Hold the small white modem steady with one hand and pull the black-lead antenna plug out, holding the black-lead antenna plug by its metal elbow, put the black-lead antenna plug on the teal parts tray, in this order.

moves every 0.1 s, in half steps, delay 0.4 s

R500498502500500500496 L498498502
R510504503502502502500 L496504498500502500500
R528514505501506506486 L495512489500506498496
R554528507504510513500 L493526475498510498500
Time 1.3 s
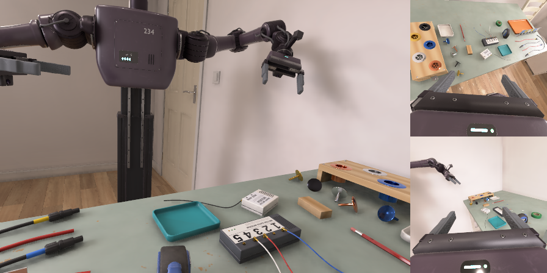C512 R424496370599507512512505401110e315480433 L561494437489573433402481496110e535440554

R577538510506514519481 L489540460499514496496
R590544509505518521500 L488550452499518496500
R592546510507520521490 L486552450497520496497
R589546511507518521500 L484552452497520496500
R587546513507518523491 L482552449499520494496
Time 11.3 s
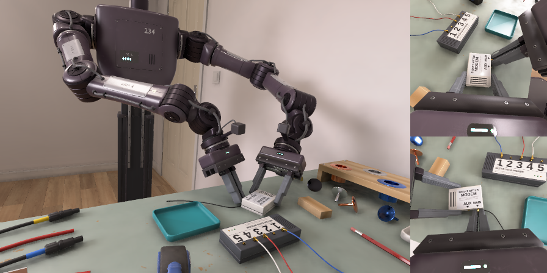C512 R525564375546582467434507425003e416501416 L539562378456574450425500566054e555483483

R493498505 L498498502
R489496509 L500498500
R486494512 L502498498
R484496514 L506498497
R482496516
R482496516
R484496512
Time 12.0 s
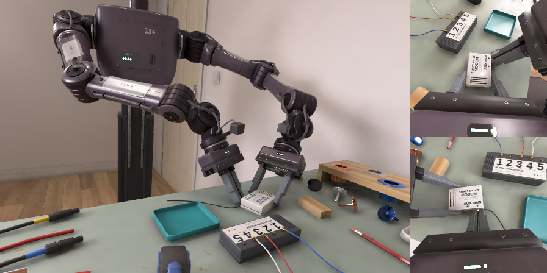C512 R524563376546583467434507425003e415502415 L538562378454574450426499567054e555483482

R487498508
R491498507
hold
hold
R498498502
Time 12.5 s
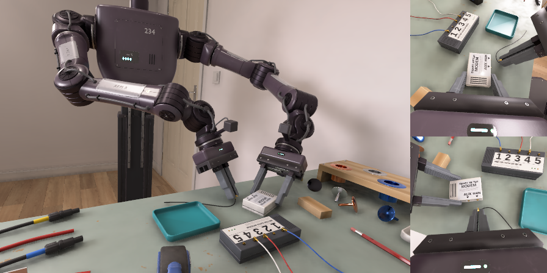C512 R521563379546583467434507425003e410504415 L540562377456574450425500566054e555483482

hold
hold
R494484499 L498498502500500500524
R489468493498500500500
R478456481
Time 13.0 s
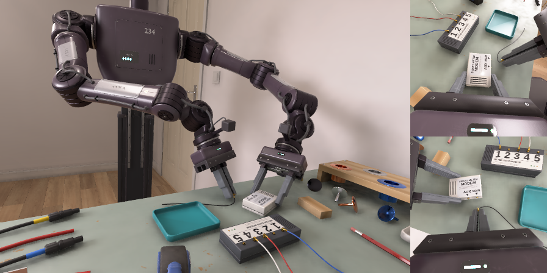C512 R520563380546583467434507425003e409505414 L540562377456574450425500566054e555483482

R469454472496500499500e481498488 L498496502
R453468456494500501500e470500484 L503488506
R439484442494500501500 L508478513500500500514
R432490433494500499500 L515466522
R434494435496500499500 L521454529
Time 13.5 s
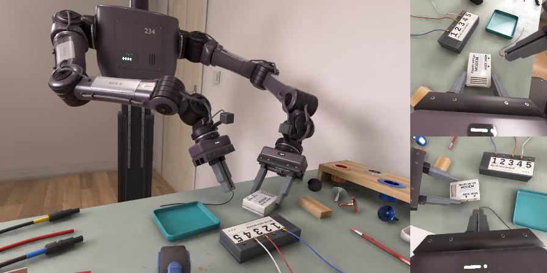C512 R518557378546582467434506425003e407504413 L540562377455574450425500566054e555483482

R443506444496500501500 L526438536
R457516458496500501500 L528432536
R471520474496500499500 L523442529
R480518483 L514458520
L507476511
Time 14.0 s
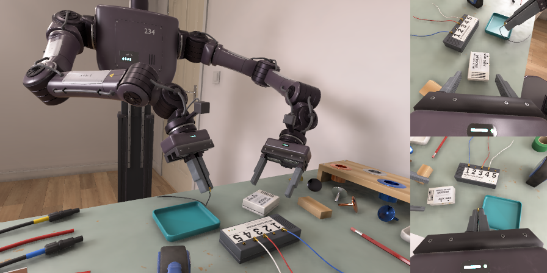C512 R503553362546581462434502425003e394504407 L543555381456574450425499566079e557479487

R494502497
hold
R498498502
hold
L496498501
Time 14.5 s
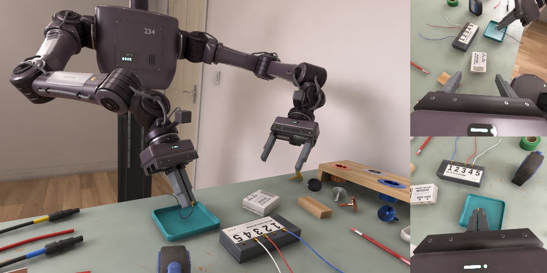C512 R496557355545580460434500425003e389503406 L549543388456574450425500566079e560473495

hold
R499498504
hold
R498498502
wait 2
R498502500
R498508500
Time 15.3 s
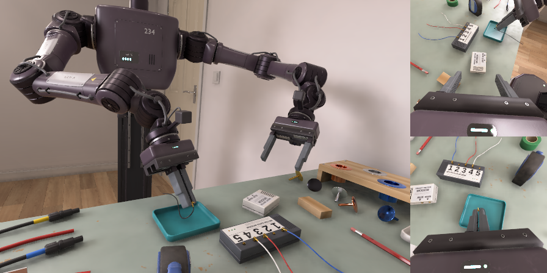C512 R496557355545580460434500425003e389504406 L549543388455574450425499566079e560473494

R498514502
R498518502
R498516500
R496510499500500500511
R496504501
hold
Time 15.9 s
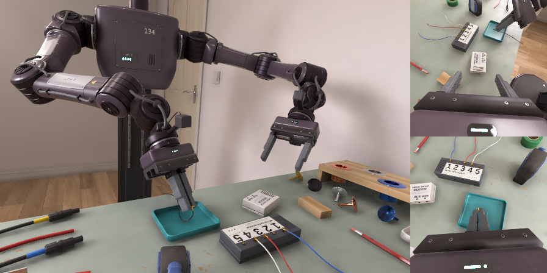C512 R496560355545580461434500425003e389504406 L549543388455574450425499566079e560473494

hold
hold
hold
hold
hold
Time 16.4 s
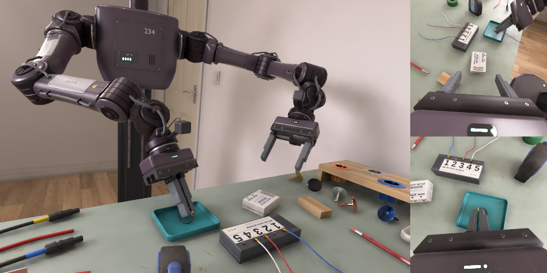C512 R496562354545580461434500425005e389504407 L549543388455574450425499566079e560473494

hold
R498486502
R498474502498500500506
R493454505498502498500
R487438510498500498519e488500498
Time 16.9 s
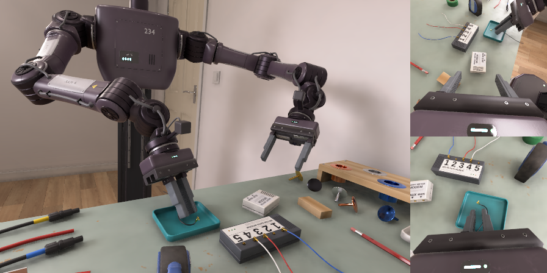C512 R496562354545580461434500425014e389504407 L549543388455574450425499566079e560473494

R480422518497500496500
R473418523497500496526
R475432521497500496500
R482452516
R491474509
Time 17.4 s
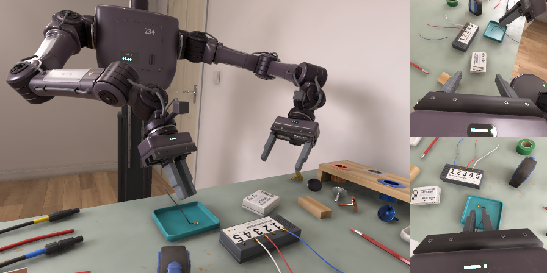C512 R494551356546579459434500425019e387504406 L549543388455574450425499566079e560473494

hold
hold
hold
hold
hold
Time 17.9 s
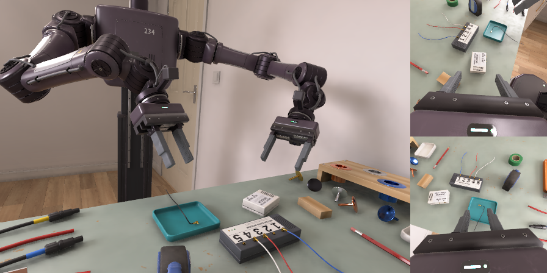C512 R490537360548577458434500425040e382503405 L549543388455574450425499566079e560473494

hold
hold
hold
hold
hold
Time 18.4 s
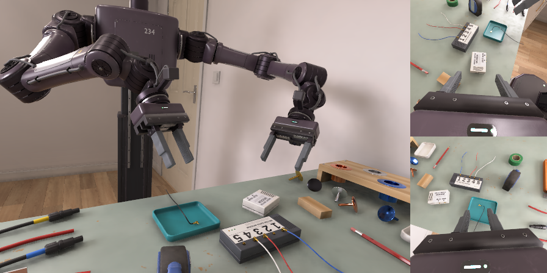C512 R490537360548577458434500425040e382503405 L549543388455574450425499566079e560473494

hold
hold
hold
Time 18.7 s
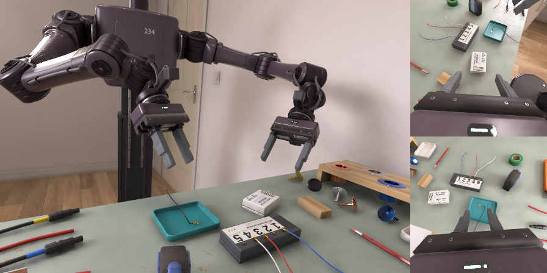C512 R490537360548577458434500425040e382503405 L549543388455574450425499566079e560473494

R496498501
done
